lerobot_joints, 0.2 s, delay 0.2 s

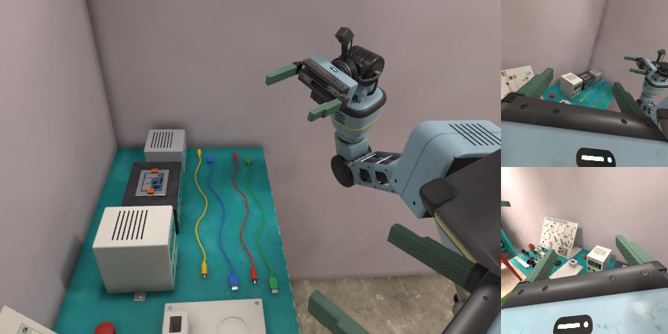R joints 36 51 68 137 -78 79 -8, 350 -409 1166, 89 45 -7, 45 -87 21, 110. L joints 120 43 -51 136 61 -48 -132, 418 10 1207, 48 -87 -7, -88 -48 -1, 110. Torso joints 333. Base. Camera 573 180 1469, -20 -77 -61, -98 21 5
{"right_j1.pos": 35.7, "right_j2.pos": 51.5, "right_j3.pos": 68.5, "right_j4.pos": 137.4, "right_j5.pos": -78.1, "right_j6.pos": 79.5, "right_j7.pos": -7.6, "right_grip.pos": 100, "left_j1.pos": 119.9, "left_j2.pos": 43.0, "left_j3.pos": -51.0, "left_j4.pos": 136.5, "left_j5.pos": 61.4, "left_j6.pos": -47.7, "left_j7.pos": -131.5, "left_grip.pos": 100, "t1.pos": 333.1, "forward.pos": 0.0, "left.pos": 0.0, "turn_left.pos": 0.0}

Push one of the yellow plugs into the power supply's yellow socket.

{"right_j1.pos": 35.9, "right_j2.pos": 52.5, "right_j3.pos": 66.7, "right_j4.pos": 137.4, "right_j5.pos": -78.1, "right_j6.pos": 78.4, "right_j7.pos": -7.3, "right_grip.pos": 100, "left_j1.pos": 119.9, "left_j2.pos": 43.0, "left_j3.pos": -51.0, "left_j4.pos": 136.5, "left_j5.pos": 61.4, "left_j6.pos": -47.7, "left_j7.pos": -131.6, "left_grip.pos": 100, "t1.pos": 333.1, "forward.pos": 0.0, "left.pos": 0.0, "turn_left.pos": 0.0}
